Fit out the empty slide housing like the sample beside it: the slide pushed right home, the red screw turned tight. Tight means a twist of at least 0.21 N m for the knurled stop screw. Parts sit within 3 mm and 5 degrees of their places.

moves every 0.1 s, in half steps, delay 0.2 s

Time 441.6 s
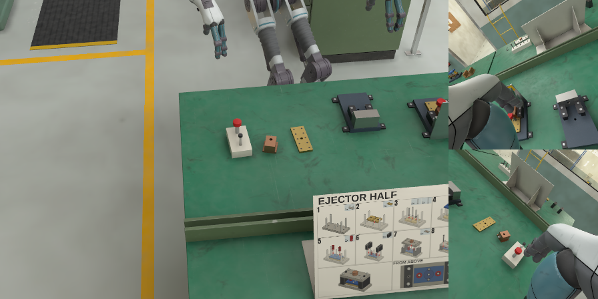C546 R483764635499600500538500407119t521486652i530630654m506630655e454676764 L628753648500600500462500592119t522514652i530370654m506370654e711728734

hold
B500499500
B500496500
B500493500
B500489500
B500485500
B500481500
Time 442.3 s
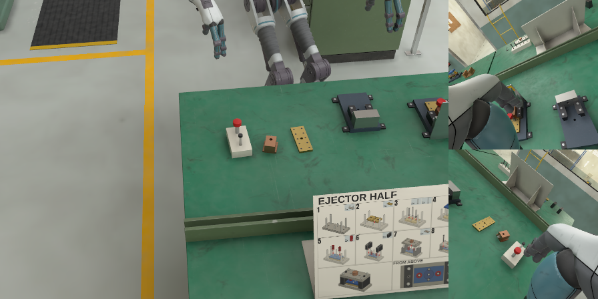C546 R482764634499600499538500407119t521486652i530630654m506630655e453676764 L627753648500600500462500592119t522514652i530370654m506370654e710728733

B500477500
B500474500
B500472500
B500470500
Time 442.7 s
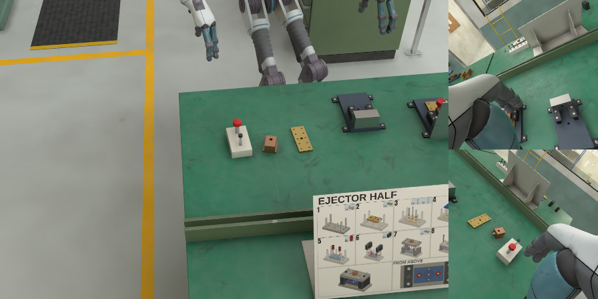C546 R475764631499600500538500407119t521486652i530630654m506630655e445676761 L620753645500600500462500592119t522514652i530370654m506370654e703728730

B500467500
B500465500
B500463500
B500462500
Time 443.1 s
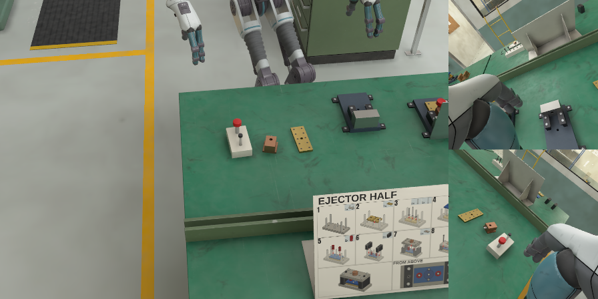C546 R463764626499600500538500407119t521486652i530630654m506630655e434676756 L608753640500600500462500592119t522514652i530370654m506370654e691728725

B500461500
B500461500
B500461500
B500461500
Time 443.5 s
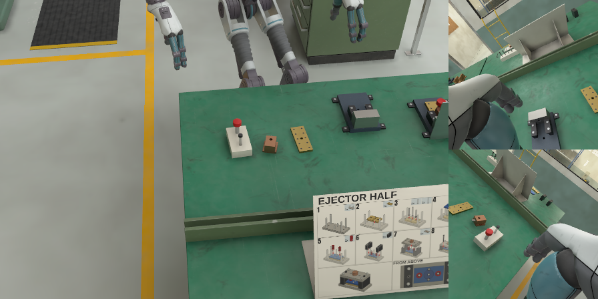C546 R448764620499600500538500407119t521486652i530630654m506630655e419676750 L593753634500600500462500592119t522514652i530370654m506370654e676728719

B500461500
B500462500
B500463500
B500465500
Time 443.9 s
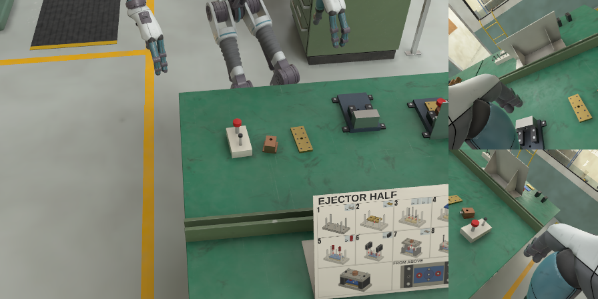C546 R432764614499600500538500407119t521486652i530630654m506630655e403676743 L578753627500600500462500592119t522514652i530370654m506370654e661728713

B500468500
B500470500
B500472500
B500475500
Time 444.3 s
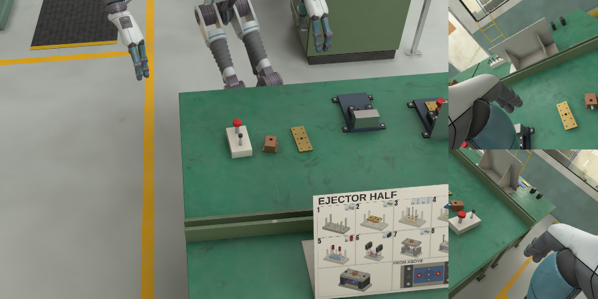C546 R418764608499600500538500407119t521486652i530630654m506630655e389676738 L563753621500600500462500592119t522514652i530370654m506370654e647728707

B500479500
B500482500
B500485500
B500489500
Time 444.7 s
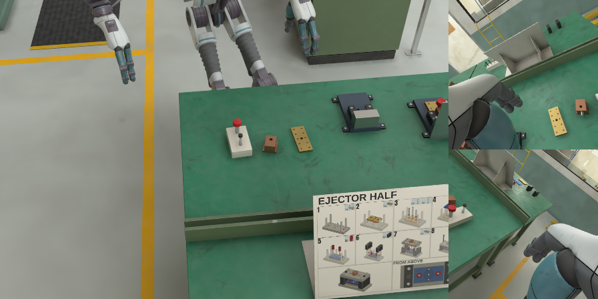C546 R408765604499600500538500407119t521486652i530630654m506630655e379676734 L553753617500600500462500592119t522514652i530370654m506370654e637728703

B500493500
hold
hold
hold
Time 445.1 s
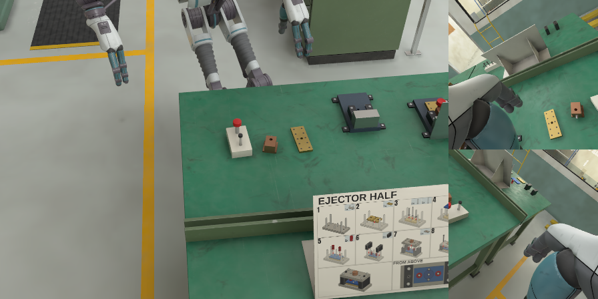C546 R403764602499600500538500407119t521486652i530630654m506630655e375676732 L549753615500600500462500592119t522514652i530370654m506370654e632728701

E505500
E526500
E558500
E592500
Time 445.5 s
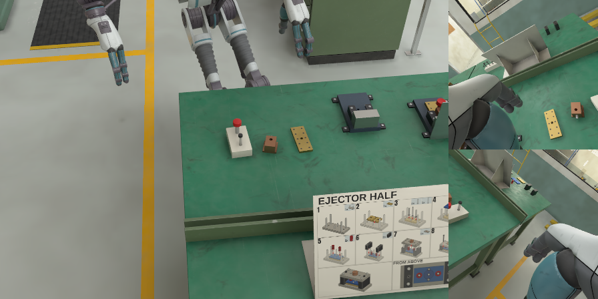C546 R404764602499600500538500407119t521486652i530630654m506630655e375676732 L549753616500600500462500592119t522514652i530370654m506370654e632728701

E616500
E623500
E612500
E584500
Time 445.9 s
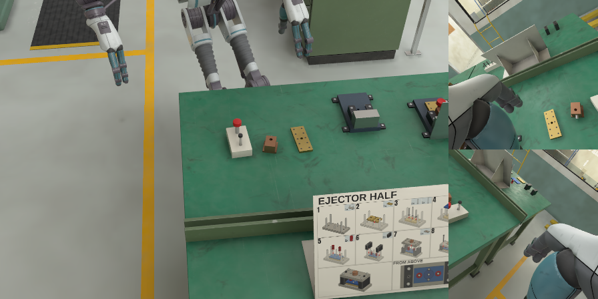C546 R404764602499600500538500407119t521486652i530630654m506630655e375676732 L549753615500600500462500592119t522514652i530370654m506370654e632728701

E549500
hold
hold
hold
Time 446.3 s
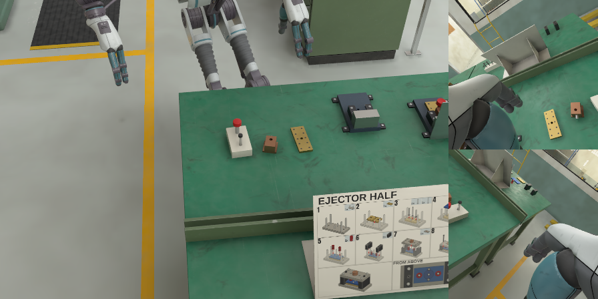C546 R404764602499600500538500407119t521486652i530630654m506630655e375676732 L549753615500600500462500592119t522514652i530370654m506370654e632728701

hold
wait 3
Li498500500m500515500
Li495500500m500547489
Li493500499m502568461
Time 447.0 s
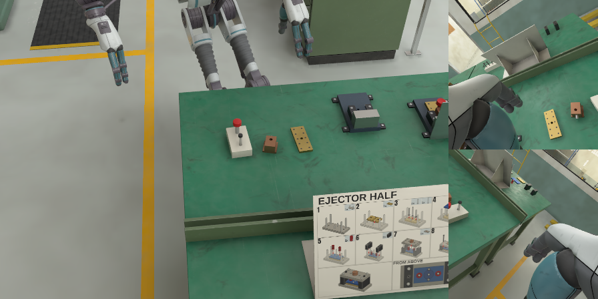C546 R404764602499600500538500407119t521486652i530630654m506630655e375676732 L549753615500600500462500592119t522514652i530370654m506370654e632728701

Li494500499m503555442
Lm503527453
hold
Lm500501493
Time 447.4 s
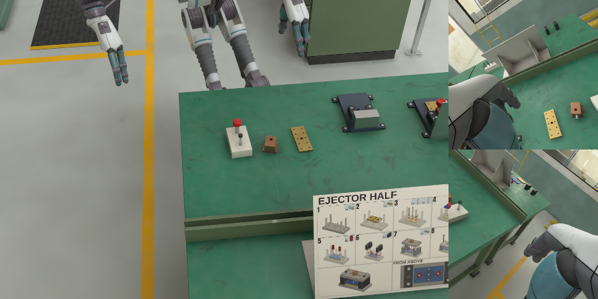C546 R404764602499600500538500407119t521486652i530630654m506630655e375676732 L549753615500600500462500592088t522514652i523371653m507439617e632728701

hold
hold
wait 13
L503516488500488500500t500497501i500510502
L507536475500474500500t500494501i500513502
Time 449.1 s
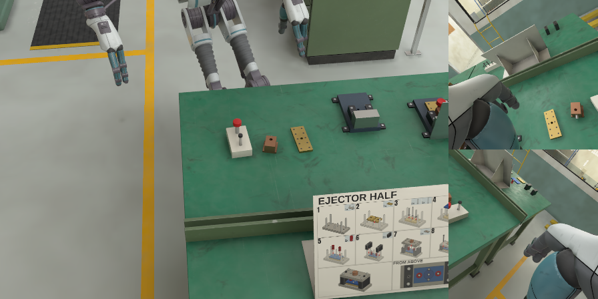C546 R404764602499600500538500407119t521486652i530630654m506630655e375676732 L549753615500600500462500592086t522514652i522371653m509445593e632728701

L510562460500460500500t500491501i500515501
L512580450500450500500t500490500i500512500e462498467
L514594447501446498500t500490500i500511500e454488466
L515594448499444497500t500490500i500510497e447486462
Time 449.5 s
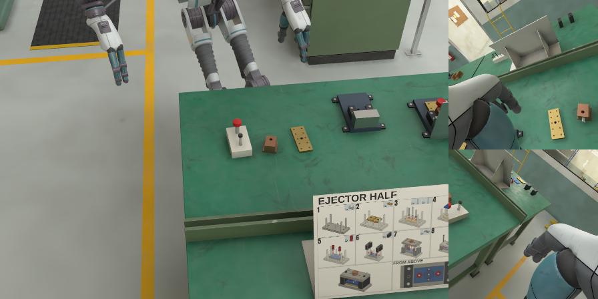C546 R404764602499600499538500407119t521486652i530630654m506630655e375676732 L550760611500600500446500584073t522508653i522384654m509445593e629730697

L514596447498442499500t499489500i500510491e441494457
L514596445498442499500t500490500i500506493e435488459
L516598446498444499500t500490495i501503493e432510451
L515596448498446499500t502490488e439536450
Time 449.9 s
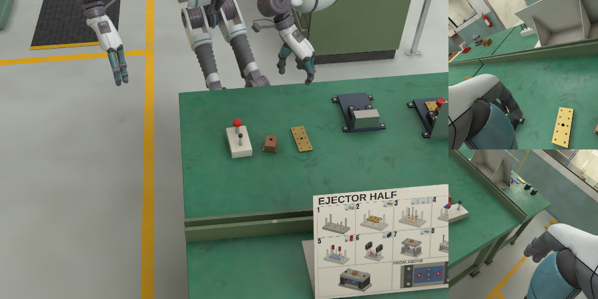C546 R404764602499600499538500407119t521486652i530630654m506630655e375676732 L553780600499600501417499556052t522495653i522399651m509445593e618728689

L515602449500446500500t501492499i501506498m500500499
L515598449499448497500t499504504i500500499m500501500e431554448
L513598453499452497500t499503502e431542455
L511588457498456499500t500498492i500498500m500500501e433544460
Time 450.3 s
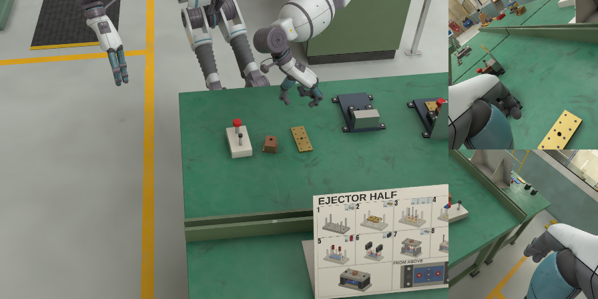C546 R404764602499600500538500407119t521486652i530630654m506630655e375676732 L556801588499600500402499518037t523482646i523403644m509445593e605735679

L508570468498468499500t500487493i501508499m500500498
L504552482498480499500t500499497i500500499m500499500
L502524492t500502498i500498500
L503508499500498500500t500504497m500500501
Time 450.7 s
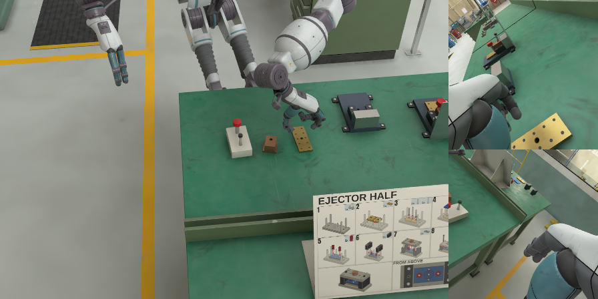C546 R403765602499600500538500407119t521486652i530630654m506630655e375676732 L559820580500600501401500486034t523480644i523405643m509446593e592745670

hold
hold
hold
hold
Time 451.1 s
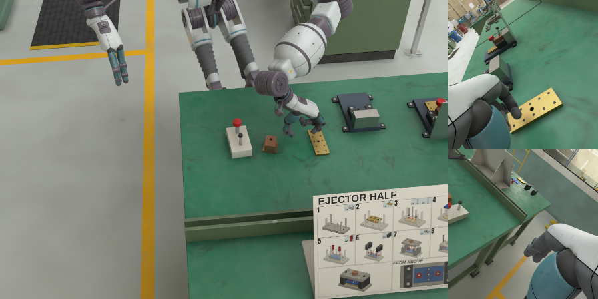C546 R404764602499600500538500407119t521486652i530630654m506630655e375676732 L559823579500600500402500482036t522481642i523403643m509446593e590748669

L515494496
L533488491500502500500
L556490484500504500500
L568500481500506500500
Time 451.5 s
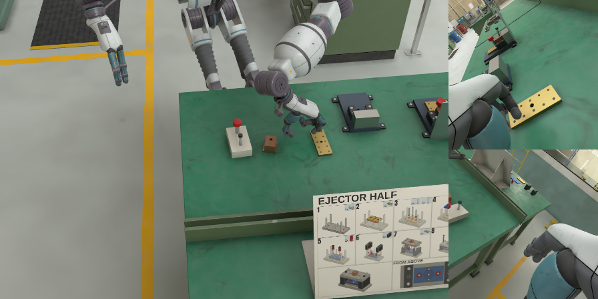C546 R404764602499600500538500407119t521486652i530630654m506630655e375676732 L560822578500600500402500483036t522481641i523403643m509446593e591748669

L560512484e524500511
L540516490498502499500
L518510495498502499500
hold
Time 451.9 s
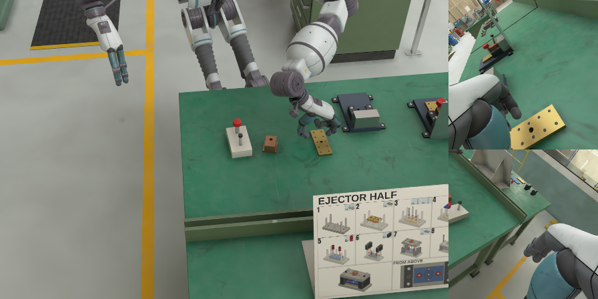C546 R404764602499600500538500407119t521486652i530630654m506630655e375676732 L573822575500600501401500486036t522481641i523403643m509446593e596748671

hold
hold
L503512499
L505524498500498500500
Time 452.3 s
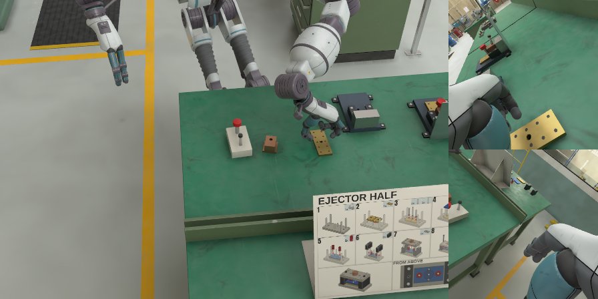C546 R403764602499600500538500407119t521486652i530630654m506630655e375676732 L575824574500600500401500487036t522481641i523403643m509446593e597748672

L503530499
L500526500
L500516500
hold
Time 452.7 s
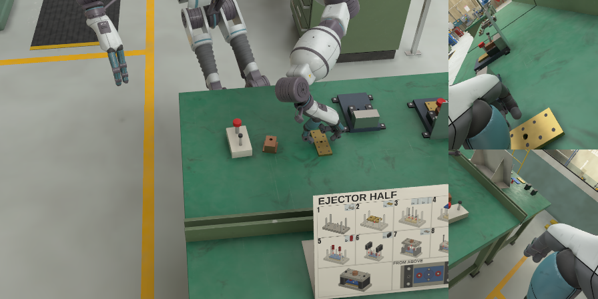C546 R404764602499600500538500407119t521486652i530630654m506630655e375676732 L576827574500600500401500486036t522481641i523403643m509446593e597751671

Li499499500
Lt500500501
L500506500t501498497i500501497
L499508502t502495492i502505492
L502510501t502491493i502508493
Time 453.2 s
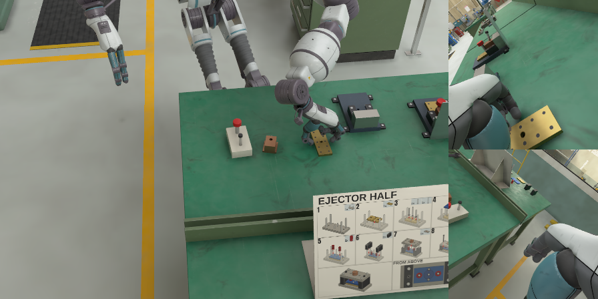C546 R404764602499600500538500407119t521486652i530630654m506630655e375676732 L576829574500600500401500486036t522481641i523403643m509446593e597752671

L502508501t501490495i502509496
L502506501t500501502i501510500
L500506500t500501502i500503499
L500508500t500492500i501509496m500500497
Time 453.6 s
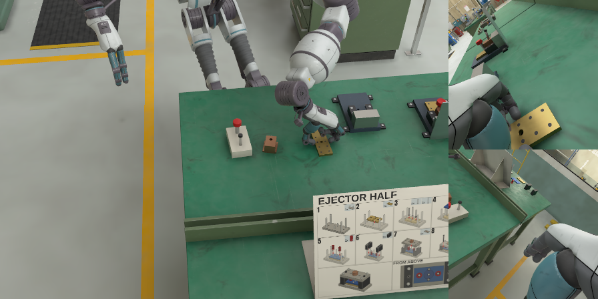C546 R404764602499600500538500407119t521486652i530630654m506630655e375676732 L576831574500600500401500486026t524474634i525410635m509446593e597752671

Lt501481496i502514493m500501496
Lt502479495i503516493
Lt502480493i503518493m500500496
Lm500500496
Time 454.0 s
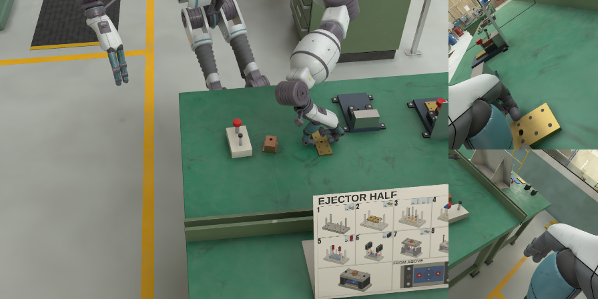C546 R404764602499600499538500407119t521486652i530630654m506630655e375676732 L576831574500600500401500486026t524475635i525413635m509446590e597753671

L500502500m500500496
L500496500m500500496
L500490500
L500482500m500500496
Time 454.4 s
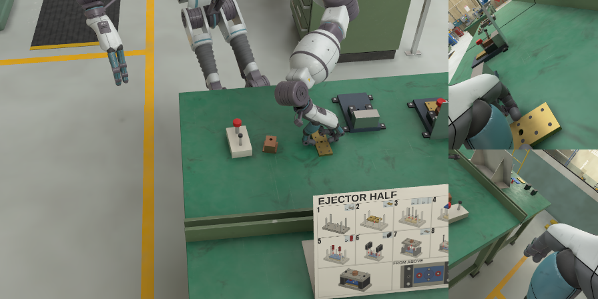C546 R404764602499600500538500407119t521486652i530630654m506630655e375676732 L576831574500600500401500486025t524475635i525413635m509446586e597753671

L500474500
L500470500m500499497e497480501
L500468500e498476504
L500466500
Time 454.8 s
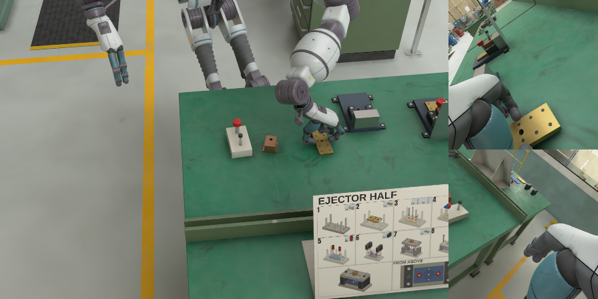C546 R404764602499600500538500407119t521486652i530630654m506630655e375676732 L576828574500600500401500486024t524474635i525412635m509446581e597752671

L499478502m500499499
L500490500
hold
hold
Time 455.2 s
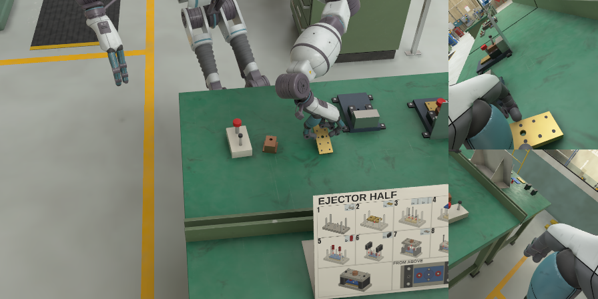C546 R404764602499600500538500407119t521486652i530630654m506630655e375676732 L576823574500600500401500486025t524474635i525413635m509445579e597748672

L499508502
L499520502
L500526500
L500528500t501485496i502514495
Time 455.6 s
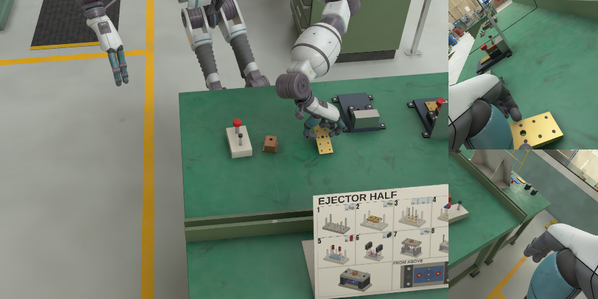C546 R404764602499600500538500407119t521486652i530630654m506630655e375676732 L576824574500600500401500486025t524474635i525413635m509444579e597748672

L500518500t500495499i501505499
Lt500501500i500499500
hold
Lt500502500i500498500
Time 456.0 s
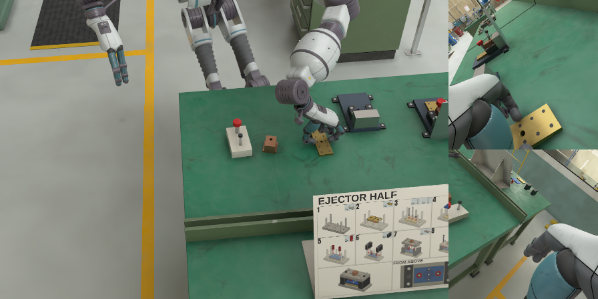C546 R404764602499600500538500407119t521486652i530630654m506630655e375676732 L576829574500600500401500486025t524474635i525413636m509444579e597752671

Lt500503500i499496500m500501503
Lt499505503i499494502m500501507
Lt497506507i498493507m500500507
Lt497503505i498494507m500500508
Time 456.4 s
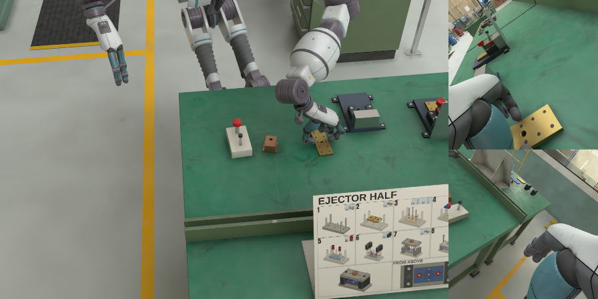C546 R404764602499600500538500407119t521486652i530630654m506630655e375676732 L576829574500600500401500486028t524476635i525411636m509445579e597752671

Lm500500507
Lt499500501m500501506
Lm500500503
Lt502501500
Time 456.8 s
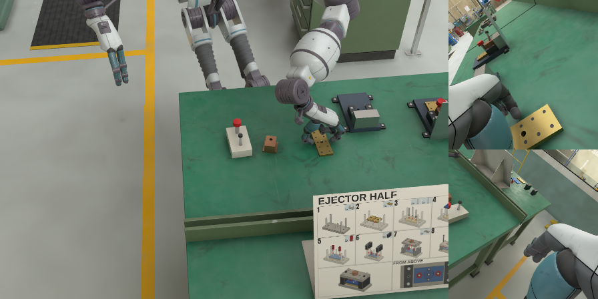C546 R404764602499600500538500407119t521486652i530630654m506630655e375676732 L576829574500600500401500486036t521481641i523403643m509445589e597752671

Lt501501500
Lt502501500
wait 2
L501506498500498500500t501497494i501503494
L503510499t501493492i502507492
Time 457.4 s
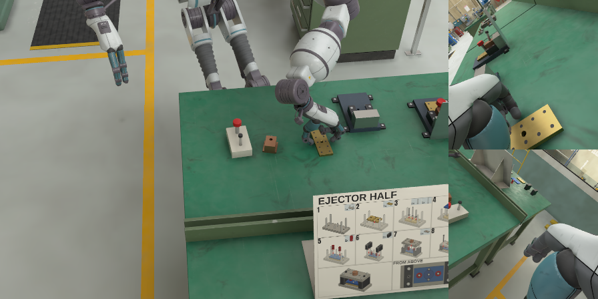C546 R404764602499600500538500407119t521486652i530630654m506630655e375676732 L576829574500600500401500486037t523481642i523403643m509446592e597752671

L503512499500498500500t501490493i502509494
L502510501t501490497i502510498
L500510500t500503502i501510499
L500510500t500500502i500504498
